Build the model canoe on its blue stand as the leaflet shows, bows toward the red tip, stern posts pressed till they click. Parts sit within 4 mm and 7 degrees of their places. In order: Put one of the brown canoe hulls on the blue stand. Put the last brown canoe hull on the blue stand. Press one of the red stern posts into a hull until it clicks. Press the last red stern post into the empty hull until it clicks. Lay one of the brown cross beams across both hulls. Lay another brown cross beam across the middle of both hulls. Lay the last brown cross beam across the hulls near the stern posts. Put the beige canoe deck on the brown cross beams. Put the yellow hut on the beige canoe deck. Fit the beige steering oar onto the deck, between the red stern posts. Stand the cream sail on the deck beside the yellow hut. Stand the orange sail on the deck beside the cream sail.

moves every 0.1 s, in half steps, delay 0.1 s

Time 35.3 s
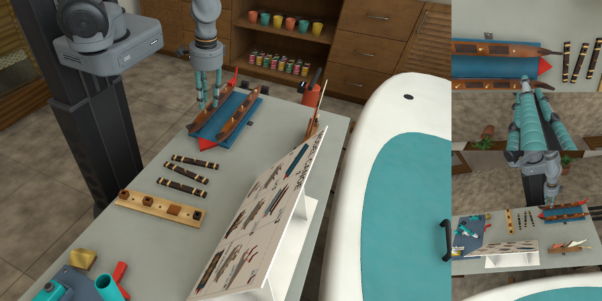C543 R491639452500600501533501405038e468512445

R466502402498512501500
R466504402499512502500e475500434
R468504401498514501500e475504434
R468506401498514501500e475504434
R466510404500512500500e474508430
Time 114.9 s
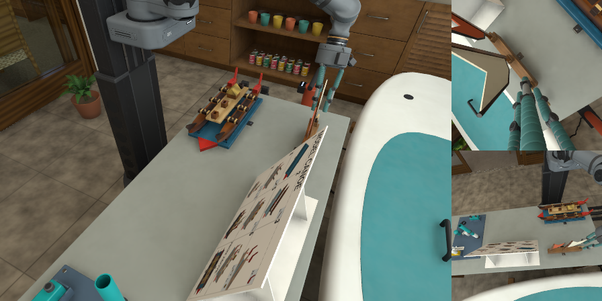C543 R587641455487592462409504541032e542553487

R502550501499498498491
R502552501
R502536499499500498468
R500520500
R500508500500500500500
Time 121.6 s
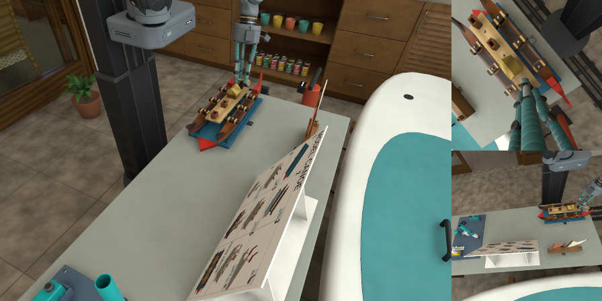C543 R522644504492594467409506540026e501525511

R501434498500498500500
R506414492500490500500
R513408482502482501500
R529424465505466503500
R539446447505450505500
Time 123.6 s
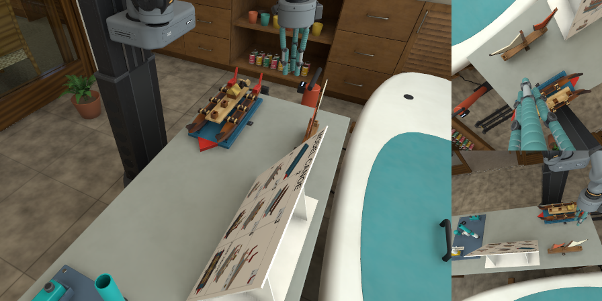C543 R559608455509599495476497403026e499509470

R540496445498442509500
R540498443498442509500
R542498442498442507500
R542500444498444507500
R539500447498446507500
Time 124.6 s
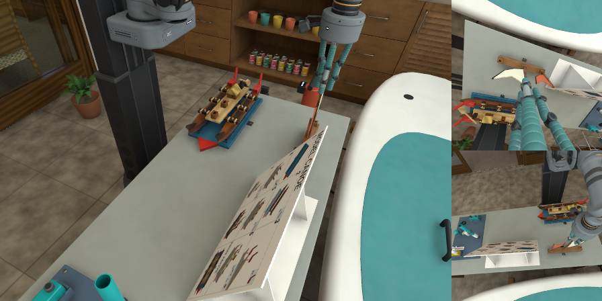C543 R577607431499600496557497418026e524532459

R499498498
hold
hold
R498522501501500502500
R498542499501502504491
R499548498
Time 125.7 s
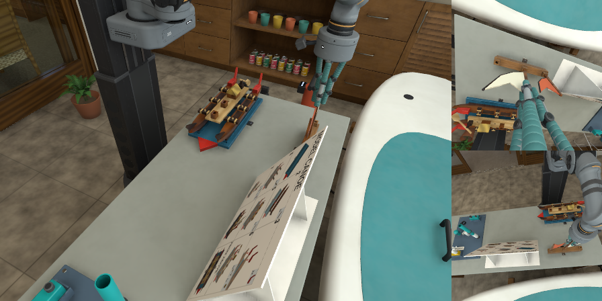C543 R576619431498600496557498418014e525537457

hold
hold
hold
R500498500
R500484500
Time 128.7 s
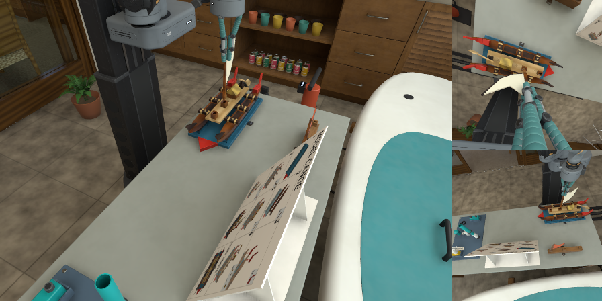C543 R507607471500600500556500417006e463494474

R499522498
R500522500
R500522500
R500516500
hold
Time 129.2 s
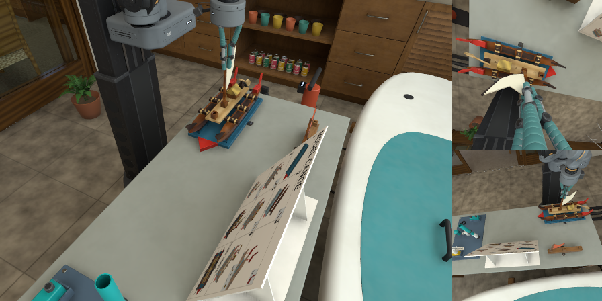C543 R507613470500600500553500416007e467496474

hold
hold
R500502500500500500514
R500500500
hold
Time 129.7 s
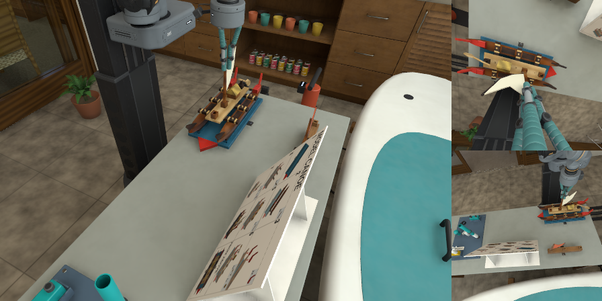C543 R507614470500600500553500415010e467496474

hold
hold
R500494500
R500464500
R502430499
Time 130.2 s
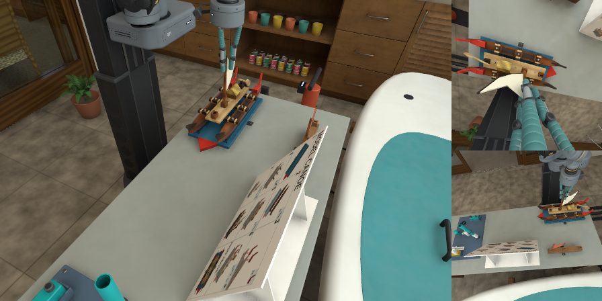C543 R507612470500600500553500416021e465495474

R505406496
R511400488501500502504
R534420467
R557448444501498502500
R571482428
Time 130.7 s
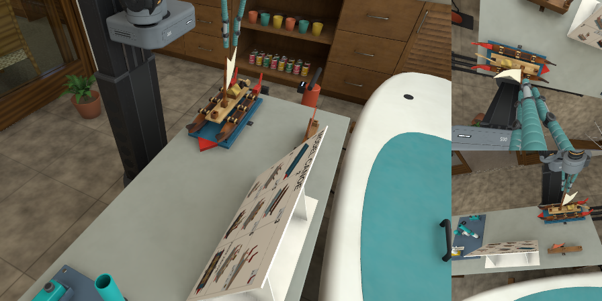C543 R512589465500600500554500416025e460493473

R575508420
R577524420e582536458
R578530422498498499500
R575536420
R574538423496498499500
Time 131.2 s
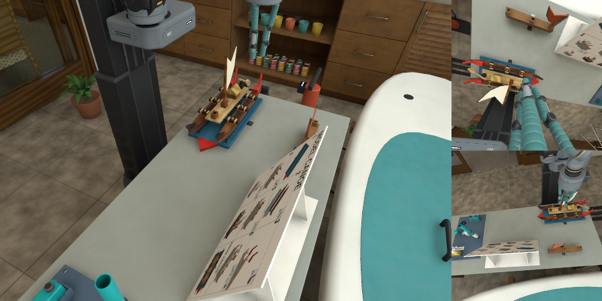C543 R532592444499600501555502416025e483503462

R574542425
R574546425495498497500
R572548425495498497500
R570548426496498499500
R570550426496498499500
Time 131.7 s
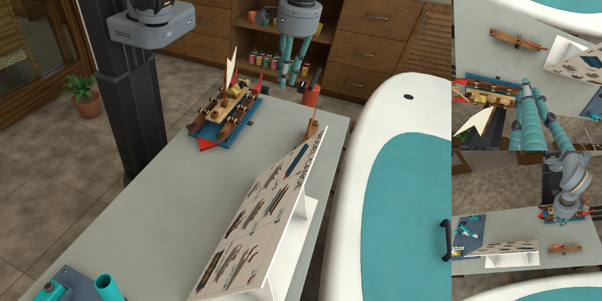C543 R550603426498600499556500417025e500516453

R568550431496498499500
R555542445
R540530459496500499500
R521516477
R508506491
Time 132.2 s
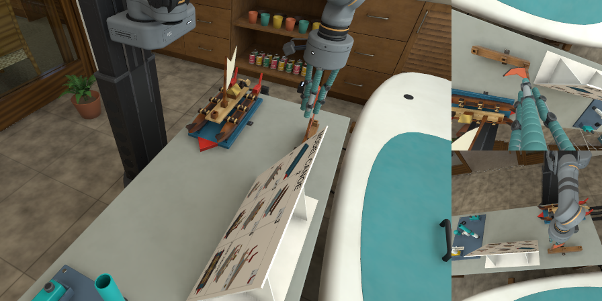C543 R565615410497600497557499418025e519541445

hold
hold
hold
hold
R502522499
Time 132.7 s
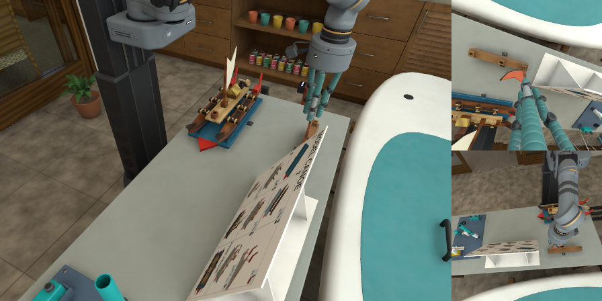C543 R566615409497600496557498418025e519542445

R502544501498500501493
R502552501
R504546499
R500536500
R500526500499500498483
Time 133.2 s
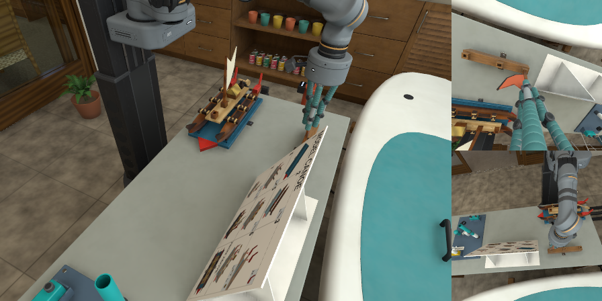C543 R566626409497600495557498418018e520546445

R500514500
R500506500
hold
hold
R500502500
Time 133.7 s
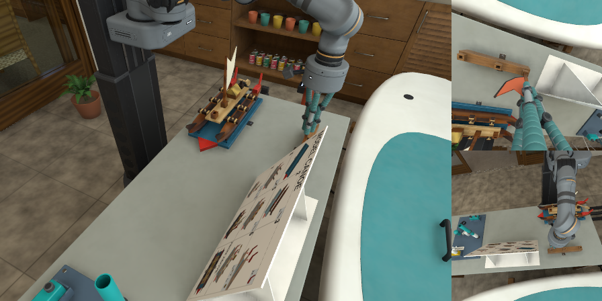C543 R566629409498600495557497418008e519546444

R500500500
R501484502
R499464504
R492438509
R480430516e477450507
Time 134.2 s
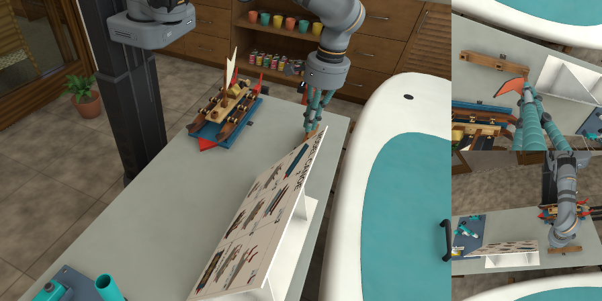C543 R567625409498600495557497418007e519544445

R455450532502500499500
R427480544504500501500
R413494554506500498500
R409498559506500498500
R405500562506500500500
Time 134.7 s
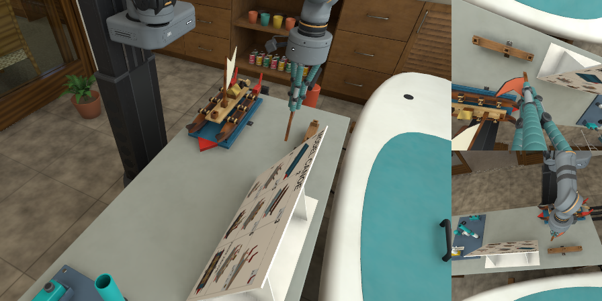C543 R550614420499600496557497418006e499520450

R405500560
R405500560
R405500560504500501500
R405500560
R405500560
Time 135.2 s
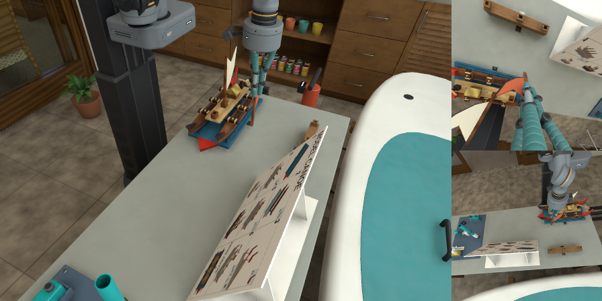C543 R527614435500600498557498418006e481508456

R409500559
R410500557
R424500549
R441502535e455492517
R468502519e476498509
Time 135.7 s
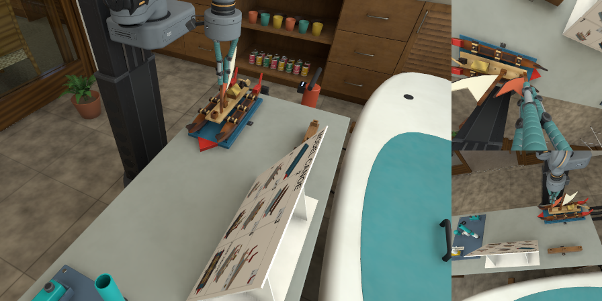C543 R503614451501600499557499418006e463499465

R488500508
hold
hold
R504510499501504502500
R505518496500508500500
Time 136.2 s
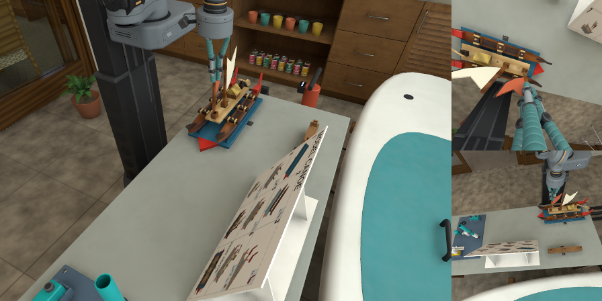C543 R498615453500600500557500418006e459499466

R508514498
hold
R498502501
hold
R498504499
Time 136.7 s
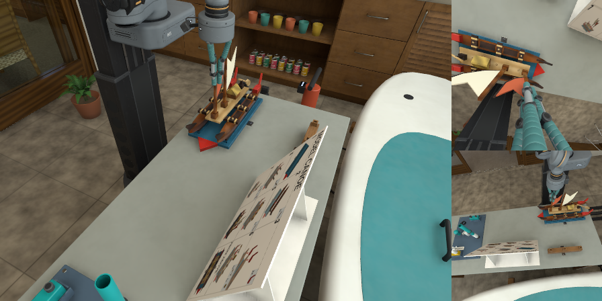C543 R499617453500600500554500416006e462500466

R499504498
R501504498
R504502499
R502502501
R501502502
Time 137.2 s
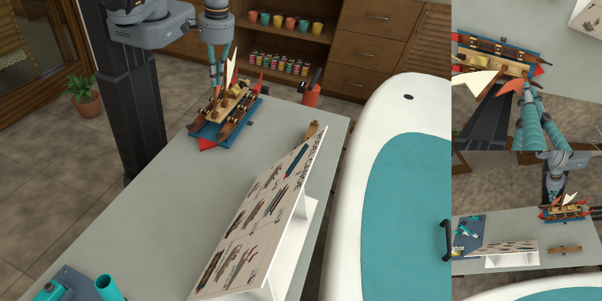C543 R499618453499600500554500416006e463500465

hold
R498502501
hold
hold
hold
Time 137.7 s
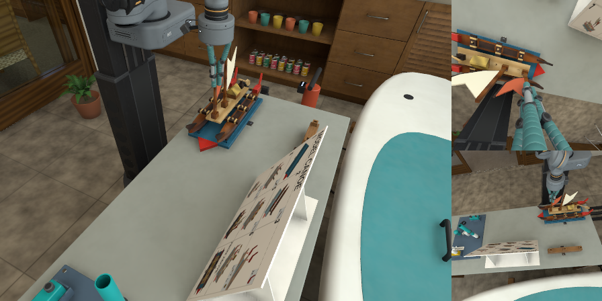C543 R499619453500600500554500416006e463500465

R500506500
R500514500
R500516500
R500514500
R500508500
hold
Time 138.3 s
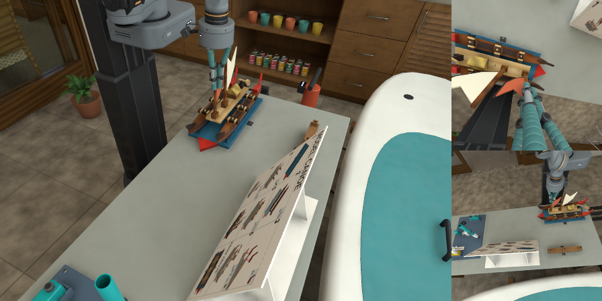C543 R499622453499600500554500416006e465502464

hold
hold
R500502500500502500514
R500500500
R500500500500500500500
hold
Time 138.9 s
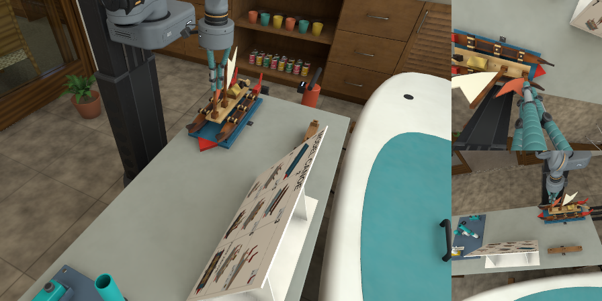C543 R499622453500600500553500415016e465502464

hold
R502496499
R502472499
R500442500
R500422500
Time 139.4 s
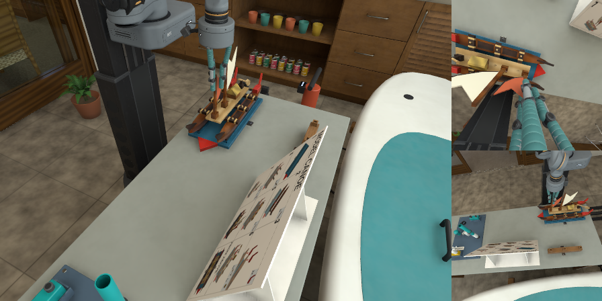C543 R499619453500600500553500416021e463501465

R498412499500500500540
R494410487501500502540
R488418474501500502540
R478444450501500502540
R465470429501500502540
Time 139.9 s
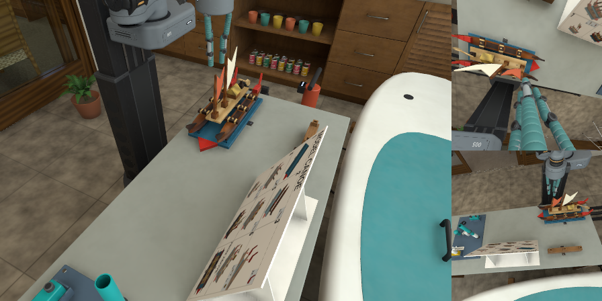C543 R498596450500600500553500415031e450494469

R461488420500500500540
R462496426500500500540
R468498440500500500533
R479498456
R489500476
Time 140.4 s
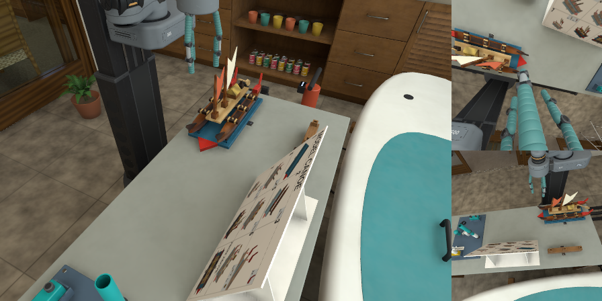C543 R488592430500600501554501416080e445495463

hold
hold
hold
hold
hold
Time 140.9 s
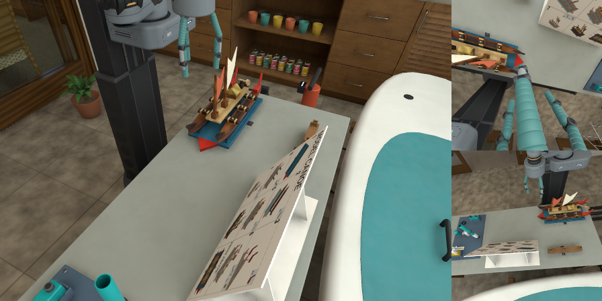C543 R487592428500600501553500415090e445495463

hold
hold
hold
hold
hold
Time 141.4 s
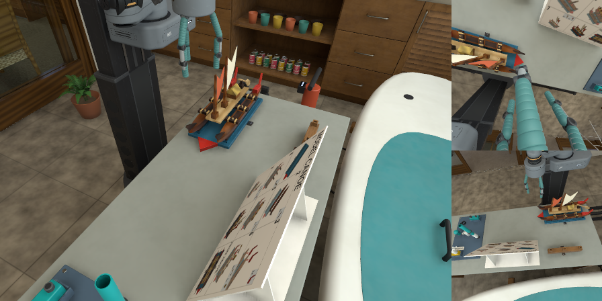C543 R487592428500600500553500416090e445495463

hold
hold
hold
hold
hold
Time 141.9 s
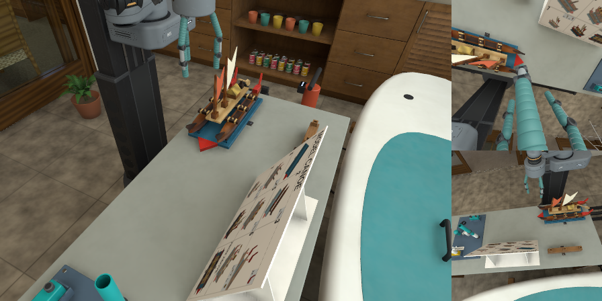C543 R487592428500600500553500415090e445495463

done
